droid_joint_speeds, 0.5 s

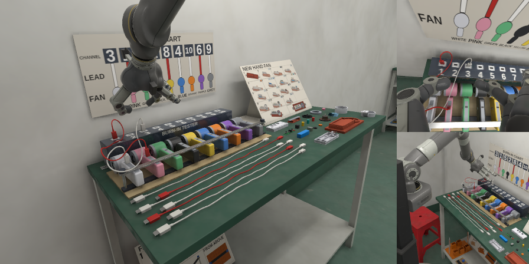R joints 20 57 25 88 92 -39 17, 821 -121 193, 54 -35 -76, -42 -90 11, 50, tips 0 -38 160, 30 125 157, 0 36 163, -30 123 158. Torso joints 906. Base. Camera 325 423 341, 45 -83 -33, -89 -45 -7

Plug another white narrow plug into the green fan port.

[0.32, -0.09, 0.08, 0.52, -1.49, -0.02, 0.75, 0.67, 0.000, 0.000, 0.000, 0.000, 0.000, 0.000, 0.000, 0.000, 0.000, 0.000, 0.000, 0.000, -0.002, 0.000, 0.000, 0.000]
